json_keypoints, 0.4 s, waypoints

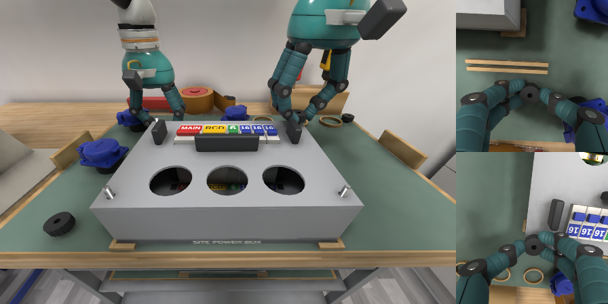R 446 -113 105, 3 2 -100, -19 98 2, 15, tips 0 -16 145, 12 16 146, -12 16 146. L 531 143 32, 0 0 -100, 0 100 0, 18, tips 0 17 146, 12 -17 147, -12 -18 147. Base. Head 0 37. Camera 194 0 217, 80 0 -60, 0 -100 0
{"right": {"points": [442.5, -116.0, 225.1, 449.4, -130.4, 105.0, 442.9, -96.4, 105.5], "thumb": [0.0, -16.0, 144.7], "index": [11.5, 15.6, 146.0], "middle": [-11.5, 15.9, 146.0]}, "left": {"points": [531.1, 143.4, 152.3, 530.9, 161.9, 32.3, 530.8, 124.1, 32.4], "thumb": [0.0, 17.4, 145.6], "index": [11.5, -17.4, 147.2], "middle": [-11.5, -17.7, 146.6]}, "base": [0.0, 0.0, 0.000], "head": [-0.002, 0.648]}

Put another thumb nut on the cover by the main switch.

{"right": {"points": [442.6, -116.0, 222.8, 447.8, -123.4, 102.7, 444.1, -103.7, 103.0], "thumb": [0.0, -6.2, 141.0], "index": [11.5, 9.0, 143.3], "middle": [-11.5, 8.8, 143.3]}, "left": {"points": [531.7, 143.1, 151.5, 531.4, 152.9, 31.5, 531.3, 132.6, 31.6], "thumb": [0.0, 6.4, 140.6], "index": [11.5, -7.3, 143.5], "middle": [-11.5, -7.7, 143.3]}, "base": [0.2, 0.1, 0.000], "head": [-0.002, 0.646]}
